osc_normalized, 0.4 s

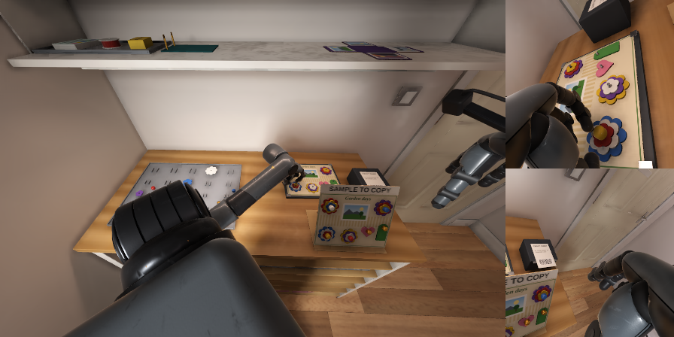R 506 12 389, 0 0 -100, 100 0 0, 96, tips 17 -13 122, 29 106 123, 6 107 125, -18 107 121. L 544 370 36, 0 -1 -100, -99 11 0, 13, tips 17 -26 107, 26 -66 109, 6 -43 74, -13 -40 66. Base. Head 54 44. Camera 99 66 624, 42 58 -70, 81 -59 0

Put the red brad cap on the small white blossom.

[0.000, 0.000, 0.000, 0.000, 0.000, 0.000, -1.00, 0.000, 0.000, 0.000, 0.000, 0.000, 0.000, 0.000, 0.000, 0.000, 0.000, 0.000, 0.000, -0.432, 0.305, 0.016, 0.009, 0.004, 0.296, 0.73, 0.000, 0.000, 0.000, 0.000, 0.000, 0.000, 0.000, 0.000, 0.000, 0.000, 0.000, 0.000, 0.000, 0.000, 0.000, 0.000, 0.000]
